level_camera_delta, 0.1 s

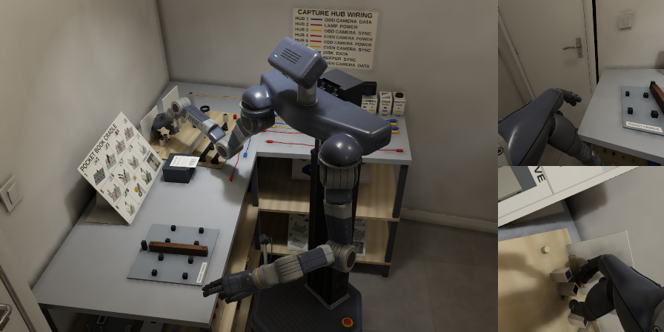R -467 1200 1911, -1 89 46, -100 0 -2, 38, tips 15 21 124, 24 73 125, 6 74 125, -10 40 66, -22 39 59. L -136 1144 928, -45 80 38, 86 28 43, 96, tips 15 12 123, 23 -106 124, 6 -106 125, -10 -40 66, -21 -39 60. Base. Camera 1260, -3 60 80, 100 5 0

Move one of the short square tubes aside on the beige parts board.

R500513499500500500501t500500500i500499500r499500499l500500500 L500500500t500500500i499500500m500500500r500500500l500500501 B500500500
